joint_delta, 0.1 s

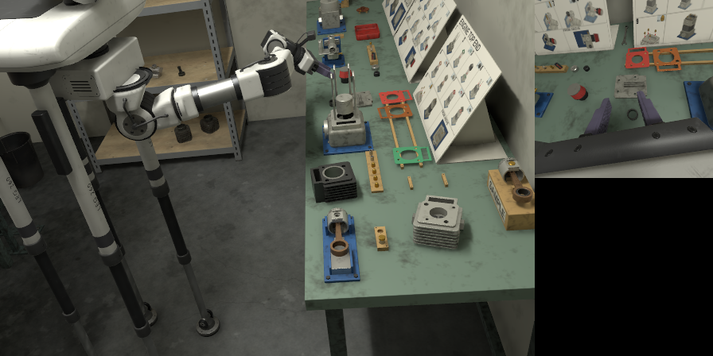R joints -20 96 -98 93 -136 81 93, 611 580 124, 68 36 -64, 47 -88 0, 46. Torso joints 603. Base. Camera 1020 -1065 912, -32 75 -57, 95 29 -15

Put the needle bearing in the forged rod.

R494461466492455481527500 B500500500
